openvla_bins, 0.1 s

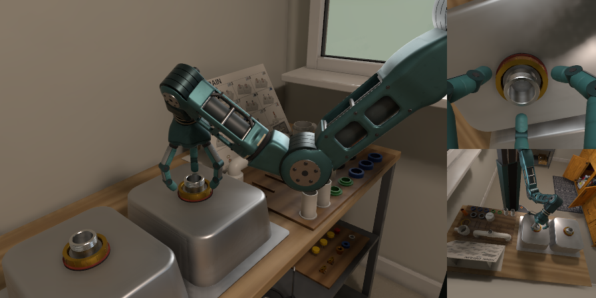R -68 65 799, 4 90 43, 3 43 -90, 85, tips 0 -51 152, 44 25 152, -44 25 152. Base. Camera 553, -4 -90 -43

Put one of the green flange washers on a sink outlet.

128 127 127 128 128 128 147 128 128 128 128 128 128 128 128 128 128 128 128
